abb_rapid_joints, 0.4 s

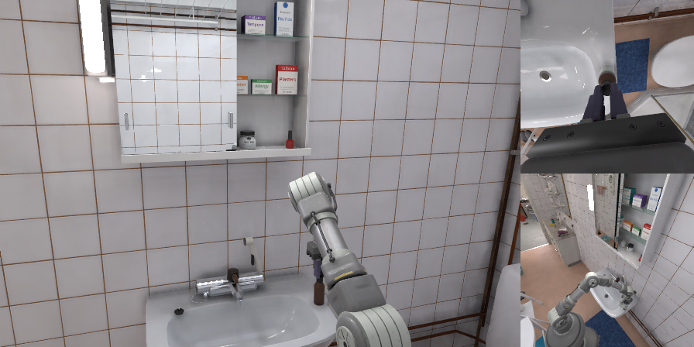R joints 40 53 -35 82 34 54 136, 302 -510 123, 1 -3 -100, -65 -76 2, 15. Torso joints 145. Camera -65 647 784, 46 -86 -24, -88 -47 2
MoveAbsJ [40.4,52.6,-35.0,82.3,33.7,54.2,136.4], vmax, fine, tool0;
g_MoveTo 15.4;
Set_torso [145.2];

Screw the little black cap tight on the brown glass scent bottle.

MoveAbsJ [42.3,50.9,-32.1,80.5,28.8,57.6,122.3], vmax, fine, tool0;
g_MoveTo 20.5;
